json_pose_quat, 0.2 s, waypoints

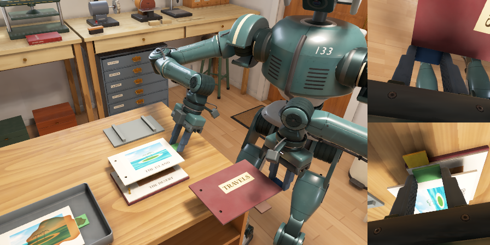R 422 -216 60, 41 -12 -91, 28 96 0, 35. L 371 106 76, 0 0 -100, -27 -96 0, 35. Base. Camera 956 269 617, -63 -54 -55, -66 75 1
{"right": {"position": [0.422, -0.216, 0.060], "rotation": [0.214, 0.138, 0.966, -0.033], "gripper": 0.035}, "left": {"position": [0.371, 0.106, 0.076], "rotation": [0.000, -0.990, 0.139, -0.002], "gripper": 0.035}, "base": [0.000, 0.000, 0.000]}

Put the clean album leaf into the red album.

{"right": {"position": [0.431, -0.197, 0.057], "rotation": [0.217, 0.136, 0.966, -0.030], "gripper": 0.020}, "left": {"position": [0.371, 0.105, 0.076], "rotation": [-0.001, -0.990, 0.139, -0.005], "gripper": 0.020}}
